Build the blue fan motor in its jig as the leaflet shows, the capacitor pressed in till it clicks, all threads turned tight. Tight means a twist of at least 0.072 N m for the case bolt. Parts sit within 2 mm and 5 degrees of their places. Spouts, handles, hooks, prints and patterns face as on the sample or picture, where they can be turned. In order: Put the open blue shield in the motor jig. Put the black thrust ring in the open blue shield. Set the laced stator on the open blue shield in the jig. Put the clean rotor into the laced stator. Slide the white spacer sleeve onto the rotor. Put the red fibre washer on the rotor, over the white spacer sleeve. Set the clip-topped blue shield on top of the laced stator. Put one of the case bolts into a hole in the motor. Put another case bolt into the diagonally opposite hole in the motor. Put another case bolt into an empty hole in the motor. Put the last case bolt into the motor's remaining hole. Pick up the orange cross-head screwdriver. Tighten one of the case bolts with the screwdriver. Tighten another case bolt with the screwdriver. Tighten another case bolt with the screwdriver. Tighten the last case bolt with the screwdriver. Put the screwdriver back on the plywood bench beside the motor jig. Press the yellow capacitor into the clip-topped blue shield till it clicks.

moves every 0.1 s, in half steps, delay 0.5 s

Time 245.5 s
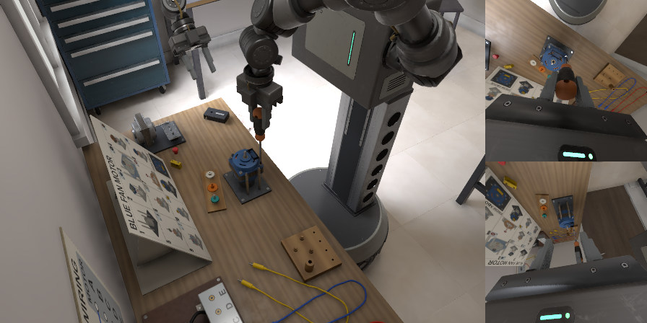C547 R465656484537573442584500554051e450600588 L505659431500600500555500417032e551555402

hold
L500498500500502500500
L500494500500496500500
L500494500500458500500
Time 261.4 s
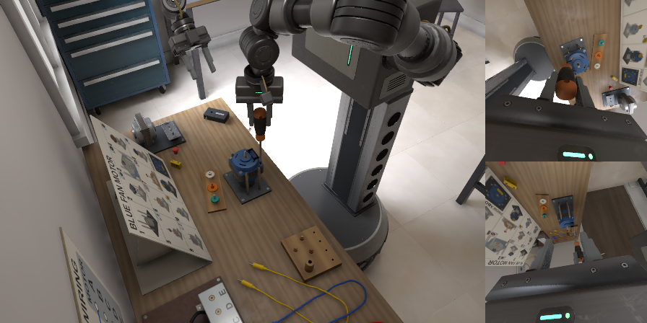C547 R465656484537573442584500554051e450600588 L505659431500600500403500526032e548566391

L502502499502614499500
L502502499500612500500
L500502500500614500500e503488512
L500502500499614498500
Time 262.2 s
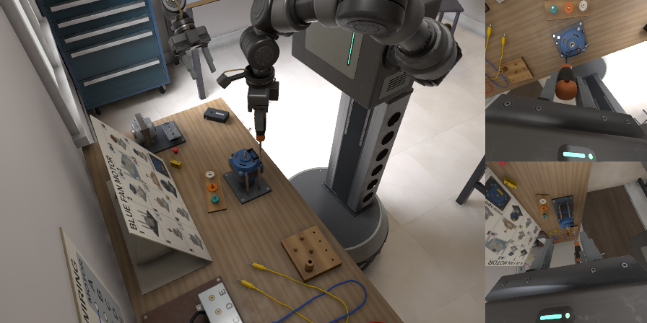C547 R465656484537573442584500554051e450600588 L505659431500600500530500595032e549562394

L500502500500614500500e501490513
L501502502500614500500
L500502500500612500500
L500502500500612500500e501490516
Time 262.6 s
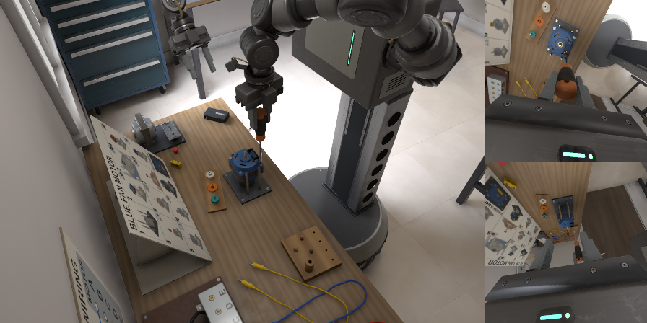C547 R465656484537573442584500554051e450600588 L505659431500600500590500544032e550559396

L500502500500606500500
L500502500500568500500
L498502501499526498500
hold
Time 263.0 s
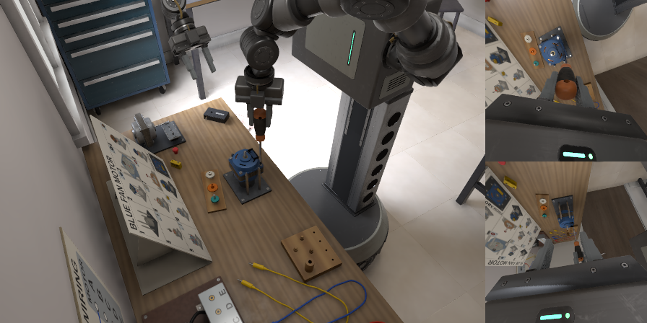C547 R465656484537573442584500554051e450600588 L505659431500600500594500465032e550557398

L500502500500500500500
hold
hold
L500498500500500500500
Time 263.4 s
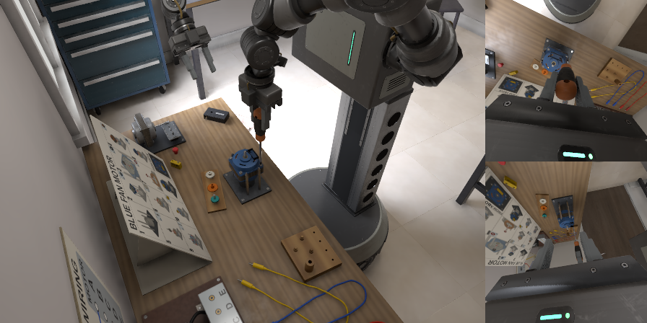C547 R465656484537573442584500554051e450600588 L505659431500600500557500418032e551556401

L500494500500494500500
L500492500500458500500
L500494500500416500500
L500498500500394500500e498510489
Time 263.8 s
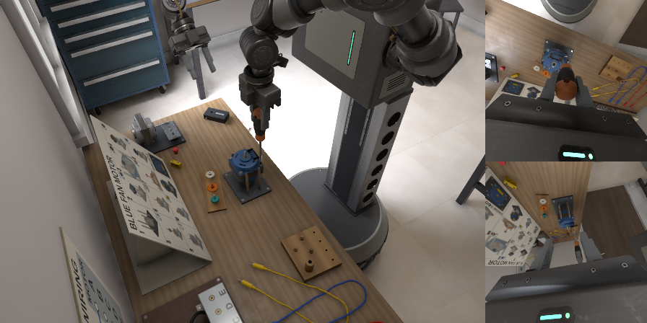C547 R465656484537573442584500554051e450600588 L505659431500600500557500418032e551555401

L500500500500390500500
L502500499500390500500
L500498500501392502500e498508489
L502500499500390500500
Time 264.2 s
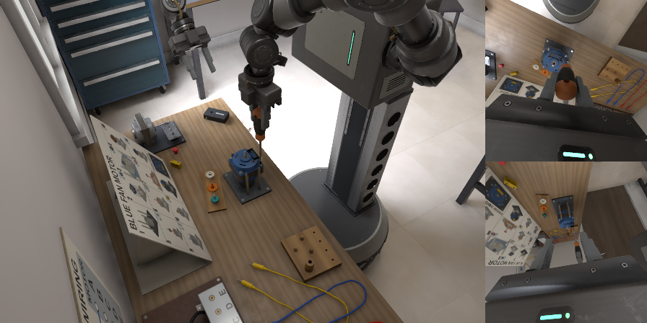C547 R465656484537573442584500554051e450600588 L505659431500600500571500430032e551556400

L502500499500390500500
L500500500500390500500e496510490
L500498500500392500500
L500498500500390500500
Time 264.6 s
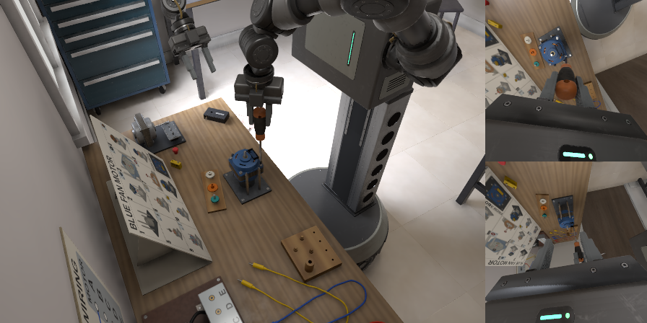C547 R465656484537573442584500554051e450600588 L505659431500600500600500500032e550558397

L503500501498390501500e497510492
L502500499498390501500
L501500502500390500500
L501498502500390500500e497508492
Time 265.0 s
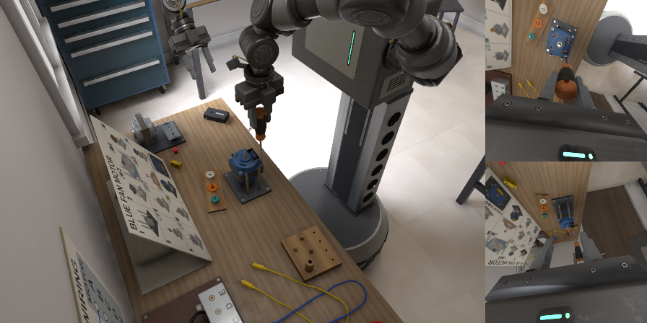C547 R465656484537573442584500554051e450600588 L505659431500600500571500571032e550560395

L501498502500392500500
L502498499500390500500
L500500500500390500500e497508492
L500500500500390500500
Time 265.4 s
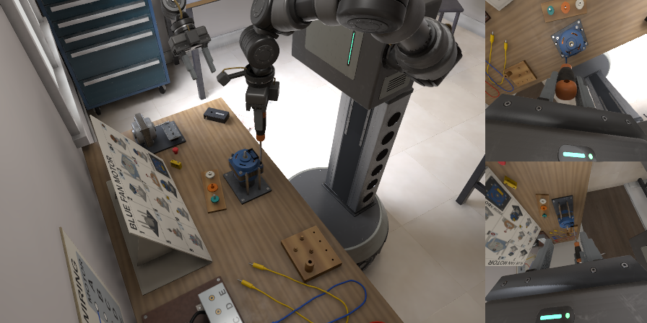C547 R465656484537573442584500554051e450600588 L505659431500600500500500600032e549563393

L501500502500390500500
L501500502500390500500e496510493
L500500500500390500500
L500498500500390500500
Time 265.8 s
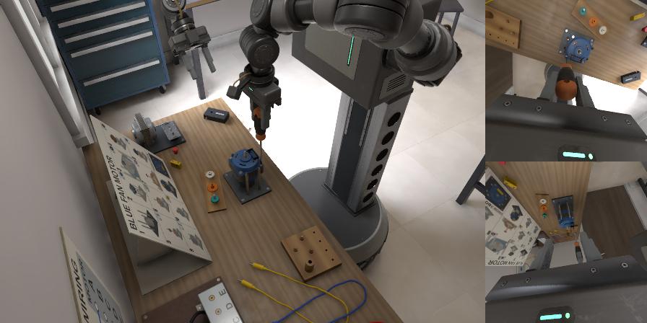C547 R465656484537573442584500554051e450600588 L505659431500600500430500571032e548565391

L500498500500392500500e497508495
L500500500500400500500
L500502500500418500500
L500504500500464500500
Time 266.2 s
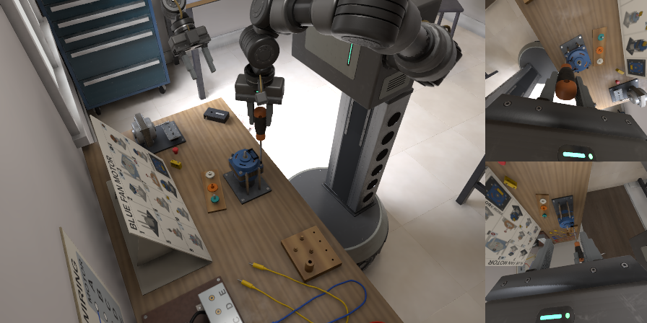C547 R465656484537573442584500554051e450600588 L505659431500600500400500501032e547567390

L501506502500516500500
L503504501500564500500e501492506
L503504501500596500500
L502502499502610499500
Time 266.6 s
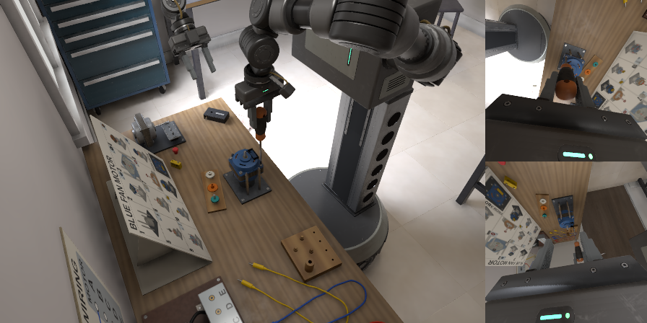C547 R465656484537573442584500554051e450600588 L505659431500600500425500434032e546569388

L500502500501614497500e503490508
L500502500499614498500
L503502501500614500500
L502502499500614500500e504490507
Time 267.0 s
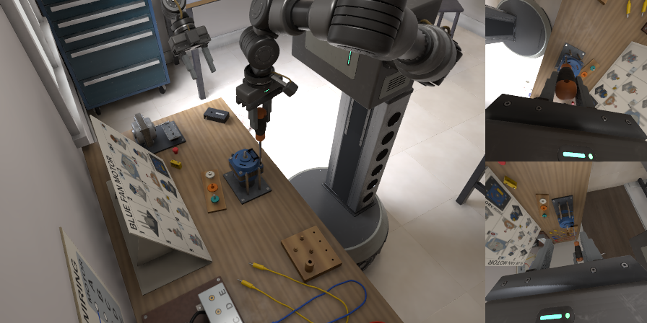C547 R465656484537573442584500554051e450600588 L505659431500600500414499449032e547568389

L502502499502616499500
L502502499499614498500
L500502500500614500500e503488512
L500502500499614498500
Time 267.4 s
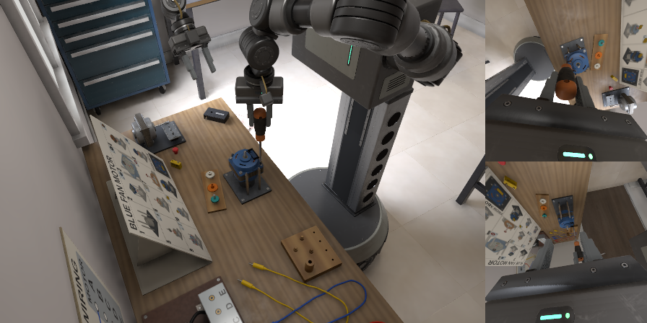C547 R465656484537573442584500554051e450600588 L505659431500600500403500525032e547566390

L500502500499614498500
L502502499500614500500
L501502497502614499500e504488510
L499502498502614499500
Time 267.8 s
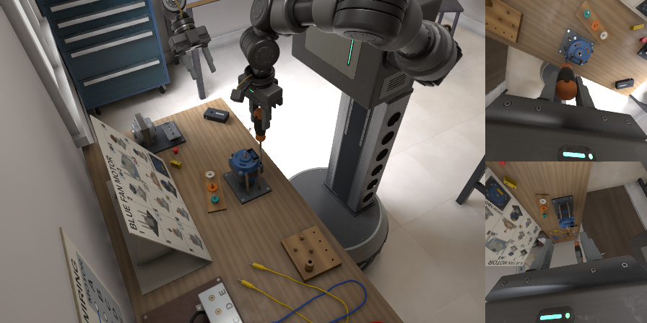C547 R465656484537573442584500554051e450600588 L505659431500600500452500588032e548564392

L500502500500612500500
L501502502500614500500
L500502500500612500500e502490515
L500502500500612500500
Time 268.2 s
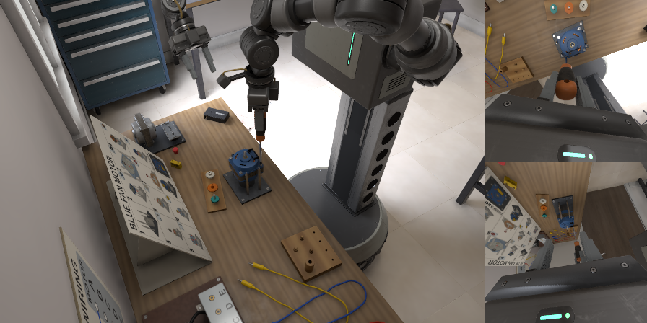C547 R465656484537573442584500554051e450600588 L505659431500600500531500595032e549562394

L500502500500614500500
L500502500500614500500
L500502500500612500500e501488516
L500502500500614500500
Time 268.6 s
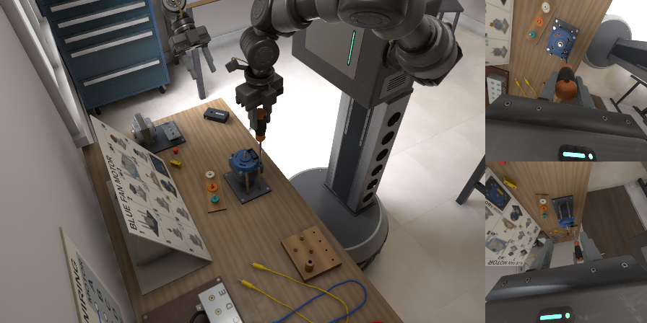C547 R465656484537573442584500554051e450600588 L505659431500600500590500544032e550560396

L501502502500606500500
L500502500499568498500
L500502500499528498500
L500502500
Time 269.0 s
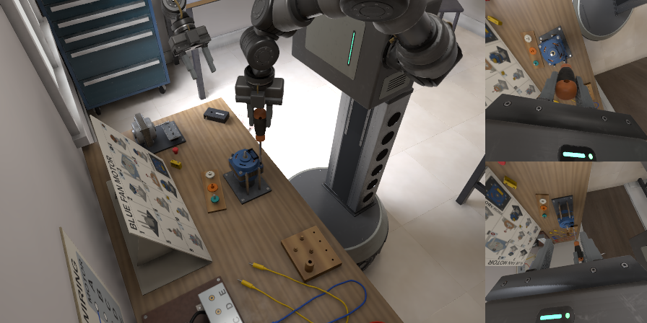C547 R465656484537573442584500554051e450600588 L505659431500600500594500466032e551557398

hold
hold
L500498500
L500494500502494499500
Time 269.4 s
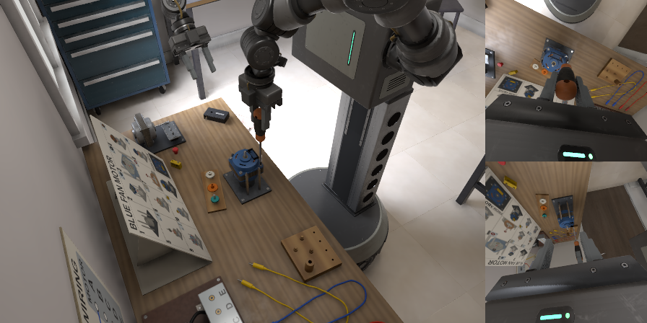C547 R465656484537573442584500554051e450600588 L505660431500600500558500418032e551556400

L500492500502458499500
L502494499500416500500e503504493
L502498499500394500500
L500500500500392500500
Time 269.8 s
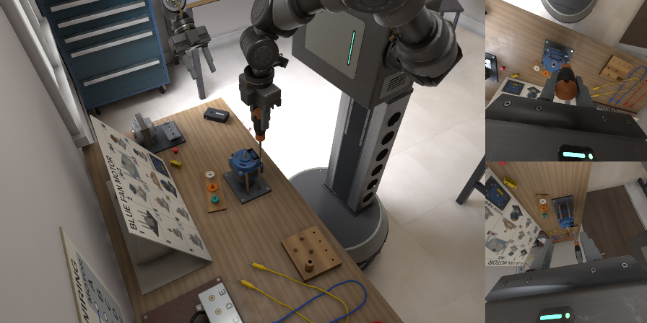C547 R465656484537573442584500554051e450600588 L505660431500600499557500418032e551556400

L500500500500390500500e496508490
L500500500498390501500
L502498499498390501500
L502498499500390500500
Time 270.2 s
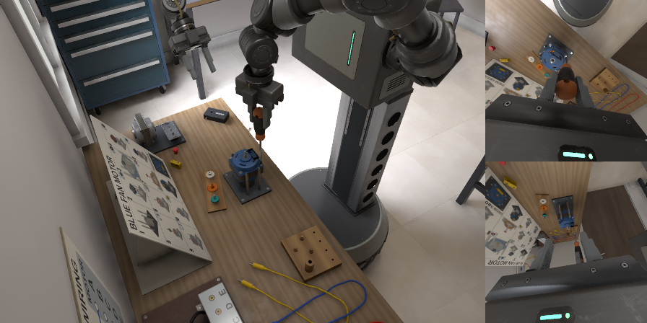C547 R465656484537573442584500554051e450600588 L505659431500600500589500453032e551557399

L502498499501390502500e498510489
L500500500500390500500
L500500500500390500500
L501500502500390500500e497510492
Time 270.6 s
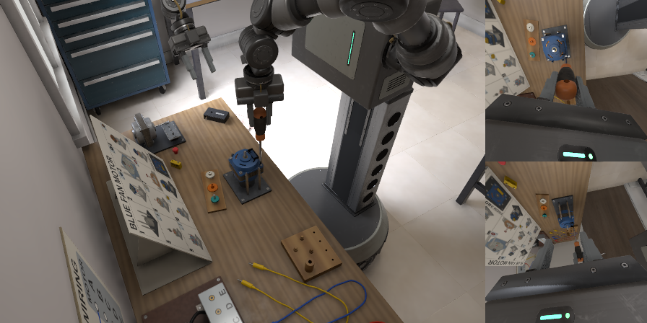C547 R465656484537573442584500554051e450600588 L505659431500600500596500529032e550559397

L501500502500390500500
L503500501500390500500
L502498499500390500500e497508492
L500498500500392500500
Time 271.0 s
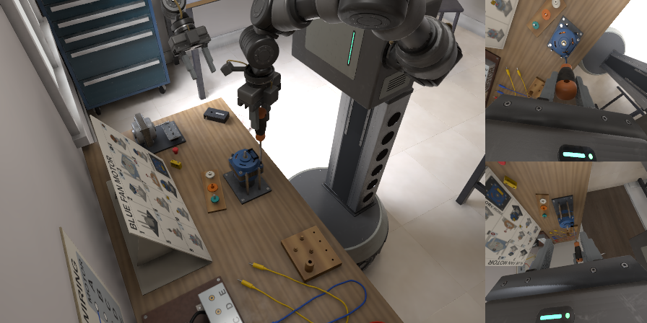C547 R465656484537573442584500554051e450600588 L505659431500600500547500588032e549561394

L500500500500400500500
L501504502500418500500
L500504500500466500500
L502504499500516500500e499496506
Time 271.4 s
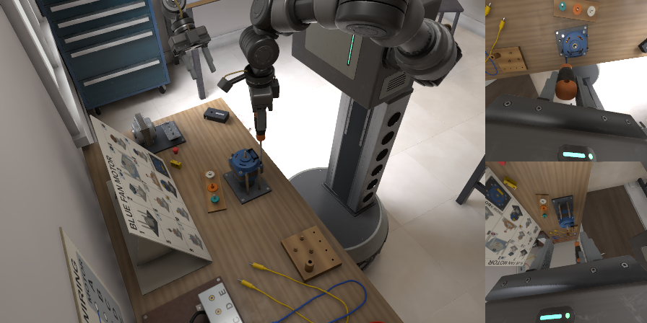C547 R465656484537573442584500554051e450600588 L505659431500600500471500596032e549564392

L502504499500564500500
L500504500499596498500
L500502500499612498500
L500502500499614498500e503488512
